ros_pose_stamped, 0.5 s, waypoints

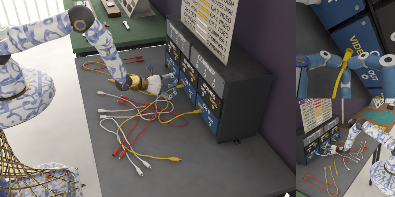R 754 -61 868, 96 -1 -28, 13 -86 49, 12, tips 0 -15 131, 10 6 130, -14 8 132. Base. Camera 317 -1067 1628, 23 76 -60, 96 -29 -1
pose: {position: {x: 0.7544, y: -0.0611, z: 0.8682}, orientation: {x: 0.773, y: 0.208, z: 0.578, w: 0.162}}
gripper: {position: 0.0123}
thumb: {thumb_x: 0.0000, thumb_y: -0.0154, thumb_z: 0.1314}
index: {index_x: 0.0098, index_y: 0.0059, index_z: 0.1297}
middle: {middle_x: -0.0135, middle_y: 0.0077, middle_z: 0.1316}
base: {forward: 0.0000, left: 0.0000, turn_left: 0.000}

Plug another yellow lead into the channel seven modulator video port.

pose: {position: {x: 0.7546, y: -0.0609, z: 0.8680}, orientation: {x: 0.773, y: 0.208, z: 0.578, w: 0.162}}
gripper: {position: 0.0058}
thumb: {thumb_x: 0.0000, thumb_y: -0.0102, thumb_z: 0.1321}
index: {index_x: 0.0093, index_y: 0.0058, index_z: 0.1327}
middle: {middle_x: -0.0097, middle_y: 0.0058, middle_z: 0.1329}
base: {forward: -0.0001, left: 0.0000, turn_left: 0.000}
